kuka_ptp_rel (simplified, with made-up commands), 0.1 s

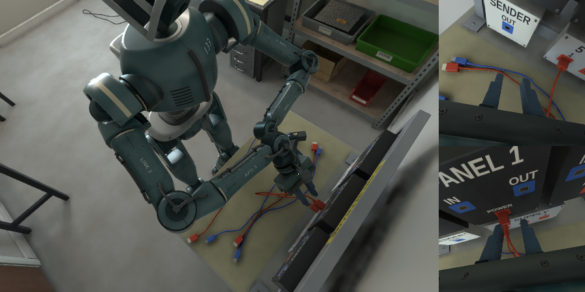R joints 80 16 -94 98 36 -83 -88, 550 -4 210, 69 -2 -72, -5 -100 -2, 30. L joints 52 30 -86 113 10 -97 -81, 464 122 105, 66 23 -72, 33 -94 0, 30. Torso joints 470. Base. Camera 542 -296 945, -37 30 -88, 74 67 -8

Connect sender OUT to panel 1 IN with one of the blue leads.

R: PTP_REL {A1 -0.26, A2 1.26, A3 0.18, A4 2.45, A5 -0.18, A6 -3.25, A7 2.97}
L: PTP_REL {A1 -0.32, A2 -0.20, A3 1.08, A4 -0.76, A5 0.43, A6 -2.18, A7 1.74}
